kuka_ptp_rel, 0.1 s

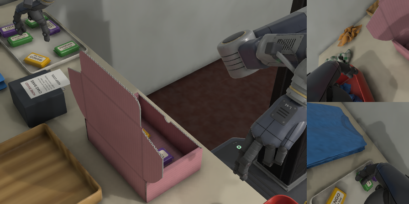R joints 56 66 -66 70 24 -88 67, 571 -494 106, 0 0 -100, 43 -90 0, 75, tips 15 2 125, 24 91 125, 7 91 125, -10 40 66, -21 40 59. L joints -33 61 65 117 -35 -106 -57, 460 280 183, 0 0 -100, -100 0 0, 96, tips 15 12 123, 23 -106 124, 6 -106 125, -10 -40 66, -22 -39 60. Torso joints 552. Base. Camera 979 613 846, -45 -59 -67, -79 61 0

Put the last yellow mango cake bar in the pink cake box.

R: PTP_REL {A1 -0.44, A2 -1.29, A3 -0.48, A4 -1.16, A5 -1.03, A6 1.63, A7 0.52}
R: GRIP(74.5)
